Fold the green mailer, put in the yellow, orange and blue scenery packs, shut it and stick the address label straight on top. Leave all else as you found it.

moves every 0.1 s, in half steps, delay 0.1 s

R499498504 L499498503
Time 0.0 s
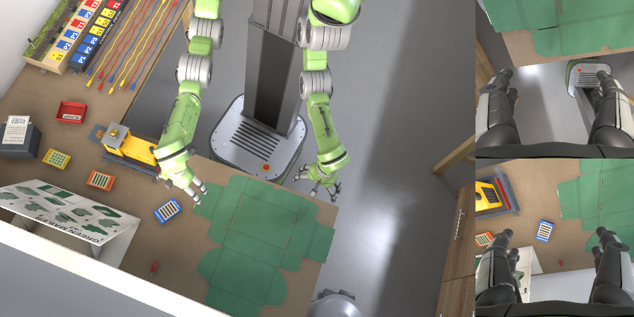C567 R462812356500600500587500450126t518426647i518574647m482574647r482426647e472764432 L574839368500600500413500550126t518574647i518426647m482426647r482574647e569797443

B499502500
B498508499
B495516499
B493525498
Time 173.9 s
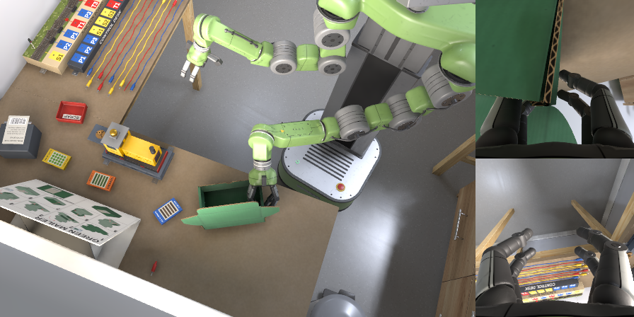C567 R463836480474597500459489410068t518458647i518542646m482542646r482458646e546813480 L528847352505572431600500507011t519514644i518487645m482486645r482513643e600807412

R503496501 L530428525523490505500t500509501m500490501r500509502
L559438521529480509500t500503501r500505501
L589460511533470514500i500498500m500499501
L606480500534462518500t500500501
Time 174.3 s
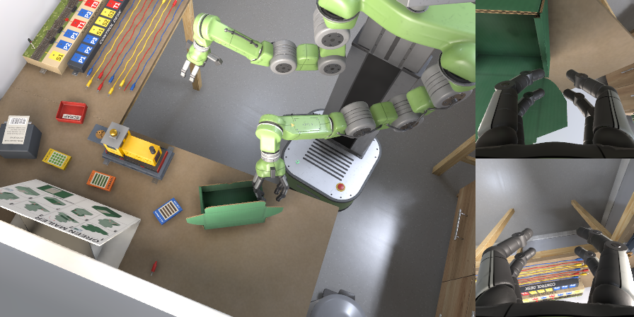C567 R463836481474597500459489410068t518458647i518542646m482542646r482458646e546813480 L533835357506581442599503514033t519525646i518476646m482475646r482523646e603801411

L605498492535458521500i500499500
L593508488534458524500
L577516479535458526500
L563520469534458528500
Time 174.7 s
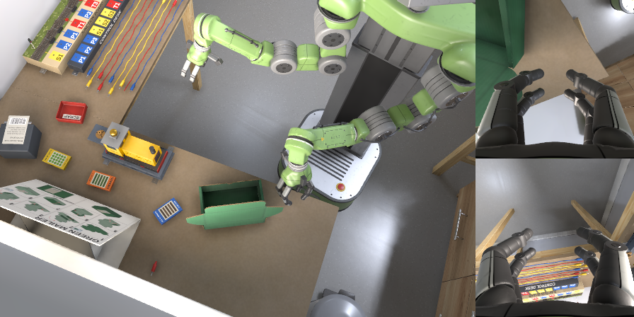C567 R463836480474597500459489410068t518458647i518542646m482542646r482458646e546813480 L553833356504593464591511540034t519525647i518475646m482475647r482525646e617800407

L552522456532460531500
L547522447532462531500
L543518438531464533500
L543514429530464536500
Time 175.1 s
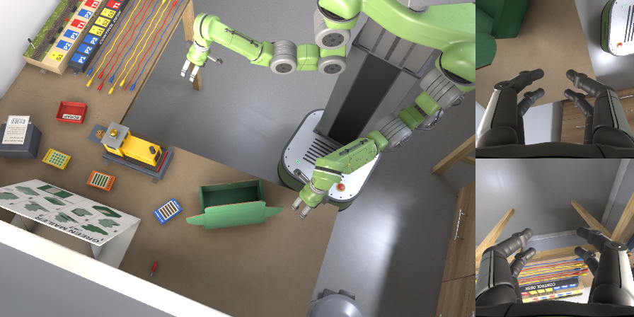C567 R463836480474597500459489410068t518458647i518542646m482542646r482458646e546813480 L563838349491599486573516567034t519525647i518475646m482475647r482525646e628800401

L544510422529466539500
L547504419529468539500
L554494419528470541500
L561484421526470544500
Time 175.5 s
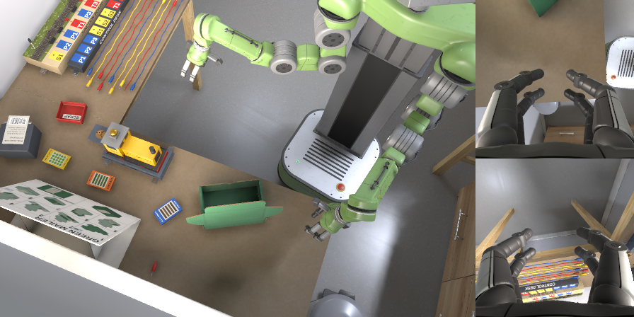C567 R463836480474597500459489410068t518458647i518542646m482542646r482458646e546813480 L571840334467594503550515586034t519525647i518475646m482475647r482525646e637801391

L571476426526470544500
L578470434524472544500
L585464448523474545500
L592464465521474548500
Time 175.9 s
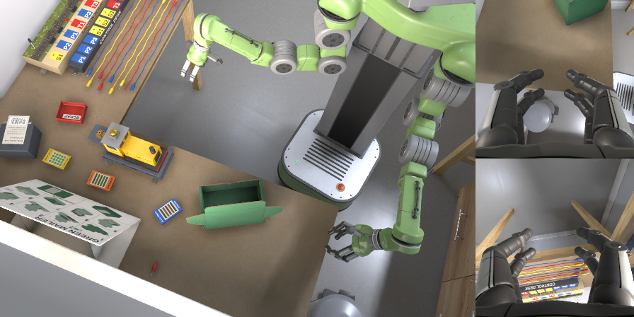C567 R463836480474597500459489410068t518458647i518542646m482542646r482458646e546813480 L584835318438578509527509596034t519525647i518475646m482475647r482525646e648801384

L598464484518474551500
L593468498515476548500
L561480504509486531500
L522492503504496511500
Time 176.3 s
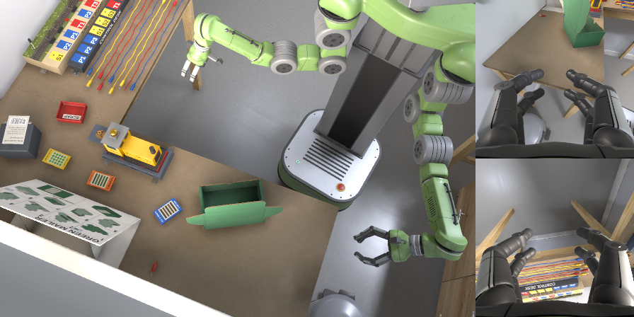C567 R463836480474597500459489410068t518458647i518542646m482542646r482458646e546813480 L604826313413549504505501600034t519525647i518475646m482475647r482525646e661803387

hold
L496500501
hold
hold
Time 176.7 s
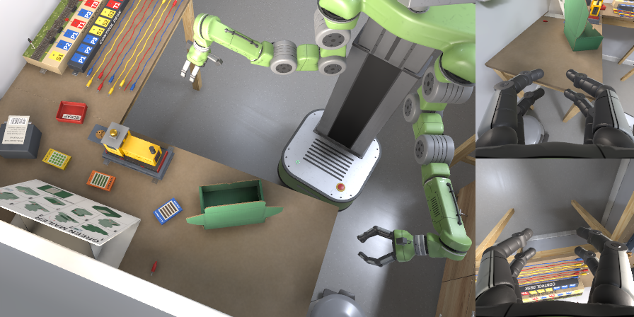C567 R463836480474597500459489410068t518458647i518542646m482542646r482458646e546813480 L605826313412547504504500600034t519525647i518475646m482475647r482525646e662803387

R504498505 L501498504
L501498504
hold
hold
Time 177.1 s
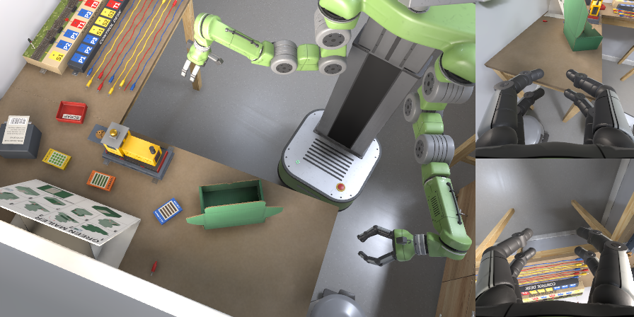C567 R463836481474597500459489410068t518458647i518542646m482542646r482458646e546813480 L605826313412547504504500600034t519525647i518475646m482475647r482525646e662803388

R501498502
R503490501e500492500 L503490501e500492500
R503478501e500480500 L503478501e500480500
R503462501e500466500 L503462501e500464500
R501450502e497454499 L501452504e500456500
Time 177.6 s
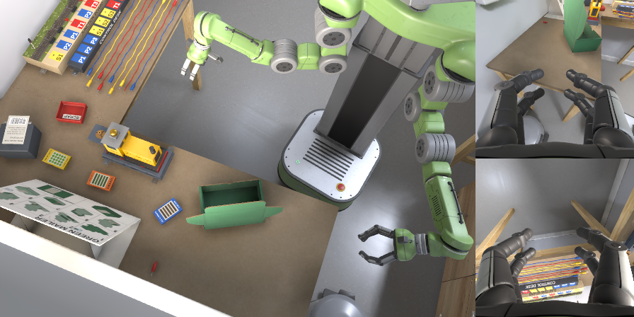C567 R463833481474597500459489410068t518458647i518542646m482542646r482458646e546811480 L605823313412547504504500600034t519525647i518475646m482475647r482525646e662802388

R501442502e497448499 L501444502e499450498
R501446502e500448500 L501446502e499450498
R503450501e500450500 L503448501e499450498
R503452501e500454500 L503452501e500452500
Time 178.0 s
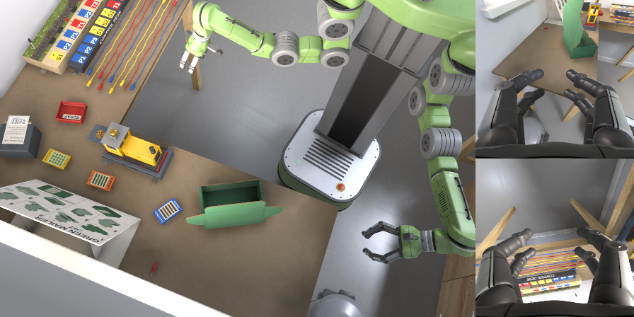C567 R463822481474597500459489410068t518458647i518542646m482542646r482458646e546801480 L605812313412547504504500600034t519525647i518475646m482475647r482525646e662792388

R503452501e500454500 L503452501e500454500
R501454502e500454500 L501454502e500456500
R501454502e500454500 L501454502e499454498
R501454502e499454498 L501454502e499454498
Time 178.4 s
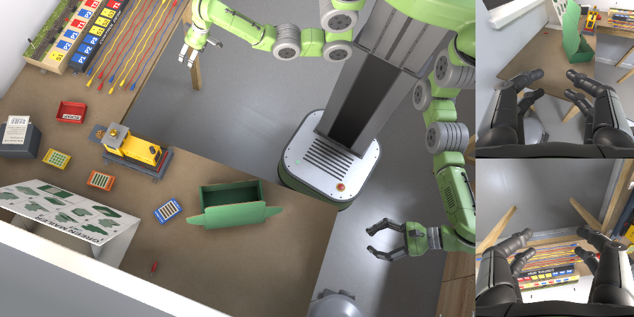C567 R463813481474597500459489410068t518458647i518542646m482542646r482458646e546791480 L605803313412547504504500600034t519525647i518475646m482475647r482525646e662782388

R503460501e502460499 L503460501e500458500
R503474501e502472499 L503474501e500468500
hold
hold
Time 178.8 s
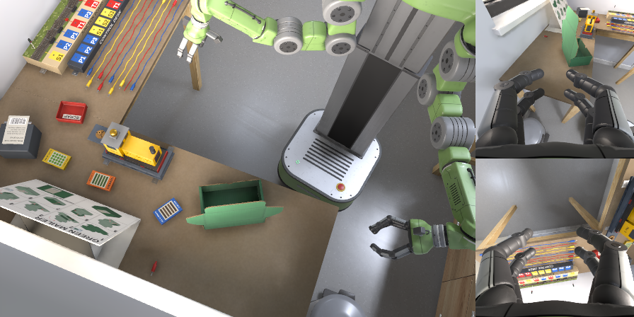C567 R463805481474597500459489410068t518458647i518542646m482542646r482458646e546783480 L605796313412547504504500600034t519525647i518475646m482475647r482525646e662774388

hold
hold
hold
hold
B500496503
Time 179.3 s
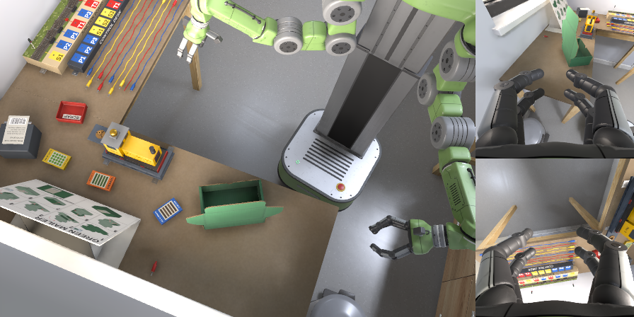C567 R463806481474597500459489410068t518458647i518542646m482542646r482458646e546783480 L605796313412547504504500600034t519525647i518475646m482475647r482525646e662773388

B500490506
B501483511
B502477514
B502471518
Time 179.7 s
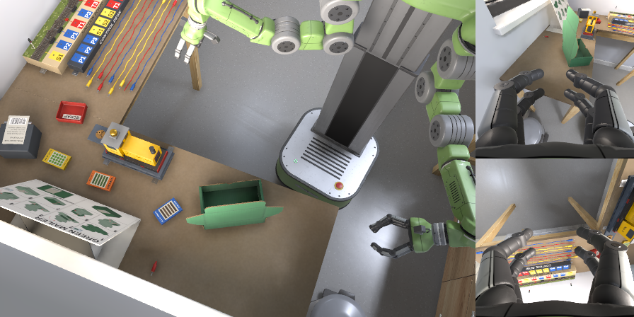C567 R460805479474597500461489409068t518458647i518542646m482542646r482458646e543783481 L605796315412547502502500600034t519525647i518475646m482475647r482525646e661773390

B502465522
B502459526
B503454529
B504450531
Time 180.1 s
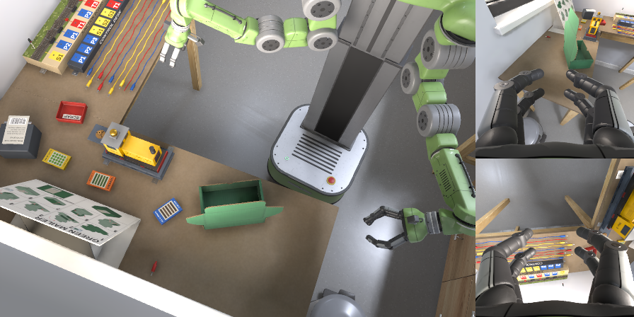C567 R446805475474597498467489406068t518458647i518542646m482542646r482458646e530783482 L601796321412547496496500600034t519525647i518475646m482475647r482525646e653773398

B504445534
B504442537
B505438539
B506435540
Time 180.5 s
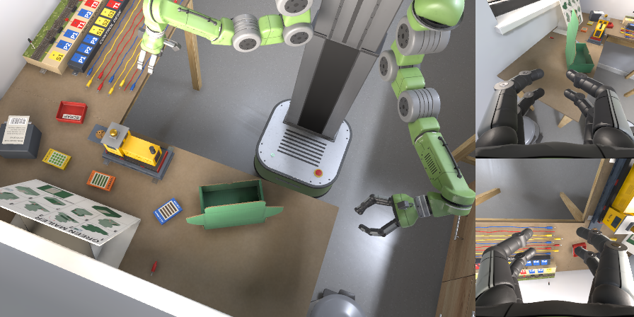C567 R428805468475597496475489404068t518458647i518542646m482542646r482458646e510783482 L597796328413547489487500599034t519525647i518475646m482475647r482525646e640773411

B505433541
B505432543
B505431544
R501498502 B506431544
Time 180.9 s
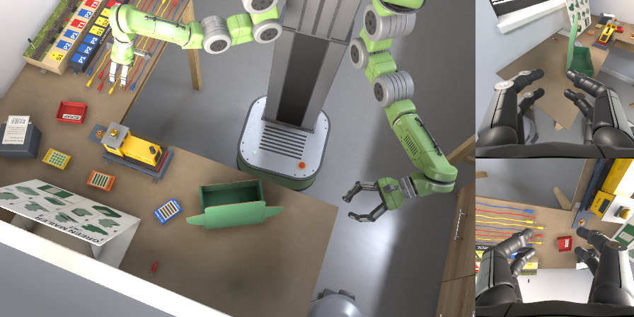C567 R402805455475597492488489401068t518458647i518542646m482542646r482458646e485783480 L588796338415547477474500597034t519525647i518475646m482475647r482525646e623773424

B506431543
B506432543
B505434542
B505436540
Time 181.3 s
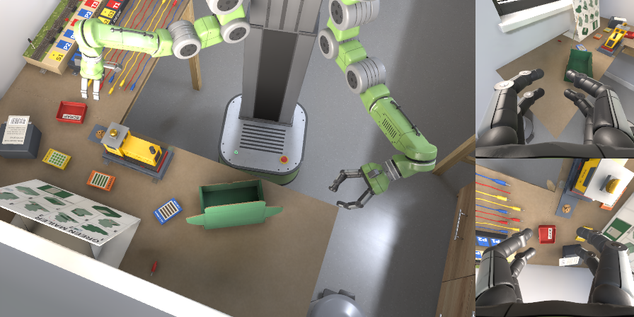C567 R381805439477597489500489401068t518458647i518542646m482542646r482458646e459783474 L579796346418547467462500593034t519525647i518475646m482475647r482525646e603773436

B505439538
B504442537
B504446534
B503449532
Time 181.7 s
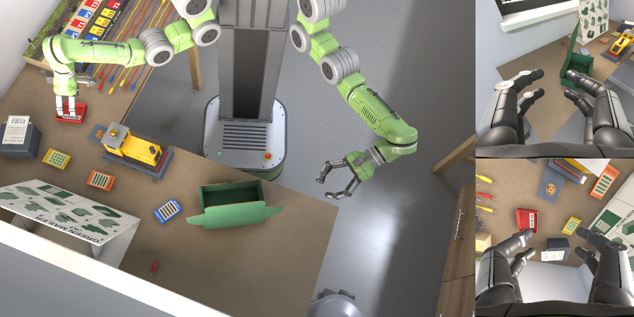C567 R365806425478597487510489401068t518458647i518542646m482542646r482458646e437783466 L572795352422547459453500589034t519525647i518475646m482475647r482525646e584773445

B503454529
B503460525
B503466521
B502471518
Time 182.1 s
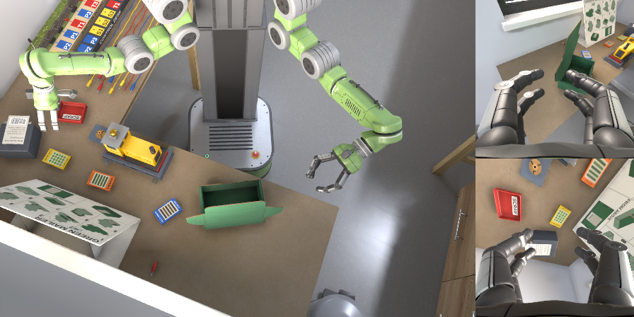C567 R352806411479597485518489402068t518458647i518542646m482542646r482458646e421783459 L564795356426547453446500584034t519525647i518475646m482475647r482525646e570773450

B501478515
B500484510
B500491506
hold
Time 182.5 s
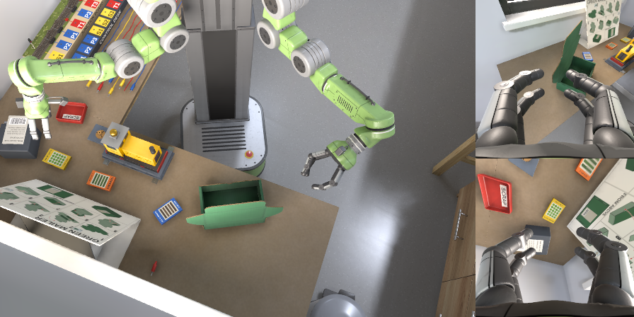C567 R346806404480597484523489403068t518458647i518542646m482542646r482458646e414783454 L561796358428547449442500582034t519525647i518475646m482475647r482525646e562773452

hold
hold
hold
hold
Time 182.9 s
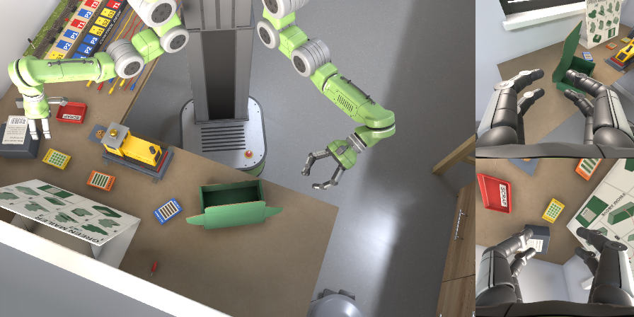C567 R347805403480597484523489403068t518458647i518542646m482542646r482458646e413783454 L561796358428547449442500582034t519525647i518475646m482475647r482525646e561773452

hold
R487536494503520490500
R479572484507542483500
R475590477507552478500
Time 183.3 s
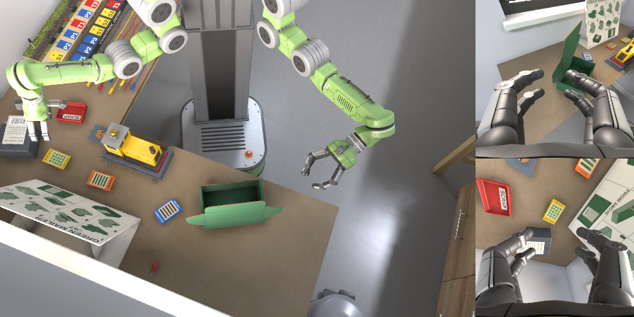C567 R345810403483598487514490401068t518458647i518542646m482542646r482458646e412783453 L561796358428547449442500582034t519525647i518475646m482475647r482525646e561773452

R473592478508552480500
R474596480508552480500
R477600483508548480500
R483606487503536486500
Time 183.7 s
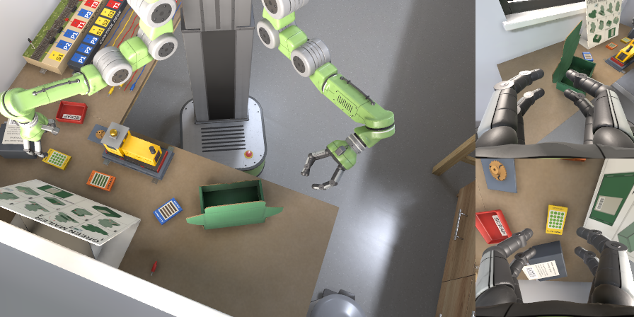C567 R340830398495600498476497403068t518458647i518542646m482542646r482458646e404783447 L561796358428547449442500582034t519525647i518475646m482475647r482525646e561773452

R489602493502520493500
R497568499499508498500
hold
hold
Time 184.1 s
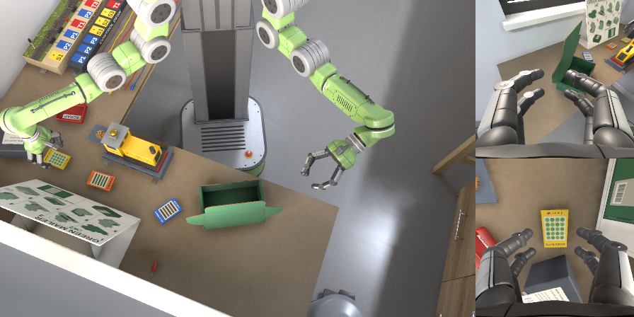C567 R338847397501600500464501407068t518458647i518542646m482542646r482458646e399786443 L561796358428547449442500582034t519525647i518475646m482475647r482525646e561773452

hold
hold
R501500502
R500502500
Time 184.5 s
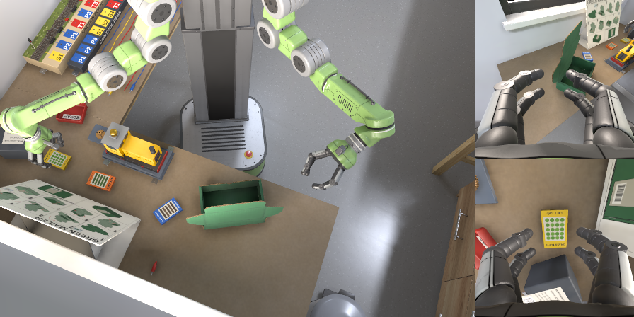C567 R338846397500600500464500407068t518458647i518542646m482542646r482458646e399787444 L561796358428547449442500582034t519525647i518475646m482475647r482525646e561773452

L503500501
hold
hold
hold
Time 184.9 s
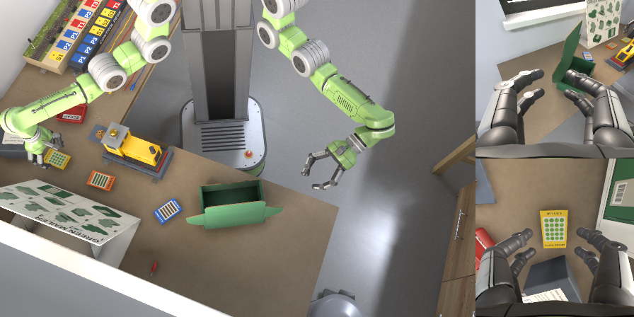C567 R338847396500600500464500407068t518458647i518542646m482542646r482458646e399787443 L561796358428547449442500582034t519525647i518475646m482475647r482525646e561773452

R499522503
R496546501
R499552503
R498542501
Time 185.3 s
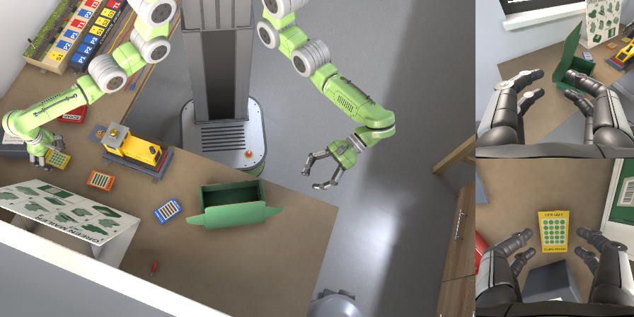C567 R338852397501600500464500407068t518458647i518542646m482542646r482458646e399788443 L561796358428547449442500582034t519525647i518475646m482475647r482525646e561773452

R501536502 L501498502
R501528502
R501516504
hold
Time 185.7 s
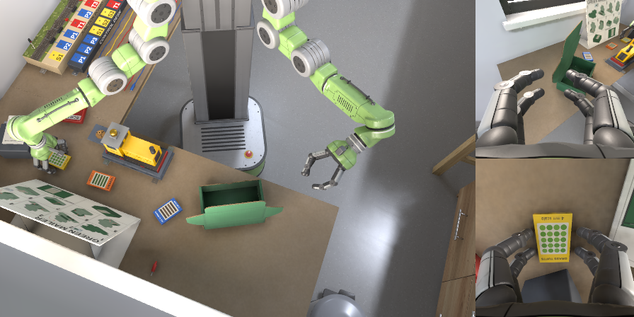C567 R338860396501600500464500407068t518458647i518542646m482542646r482458646e399791443 L561796358428547449442500582034t519525647i518475646m482475647r482525646e561773452

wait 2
Rt500503500i500497500m500497500r500503500
Rt500505500i500495500m500495500r500505500
Rt500505500i500495500
Rt500505500i500495500m500495500r500505500
